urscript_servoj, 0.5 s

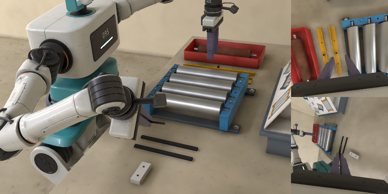R joints 65 77 -38 88 -51 104 -156, 400 -346 236, 0 71 -71, 0 -71 -71, 5. L joints 95 61 -83 100 95 -101 33, 456 327 122, 0 0 -100, -12 -99 0, 46. Torso joints 281. Base. Camera 677 -1054 755, -31 80 -51, 95 32 -8
servoj([1.1285, 1.3411, -0.6591, 1.5365, -0.8888, 1.8208, -2.7234]) # right
rq_move(246) # right
servoj([1.6647, 1.0613, -1.4551, 1.7490, 1.6564, -1.7552, 0.5772]) # left
rq_move(162) # left
set_torso([0.281])
set_base([0.000, 0.000, 0.0000])

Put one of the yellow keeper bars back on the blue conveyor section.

rq_move(254) # right
servoj([1.5708, 1.1050, -1.4854, 1.7432, 1.5848, -1.6589, 0.5252]) # left
set_base([0.000, 0.000, -0.0002])
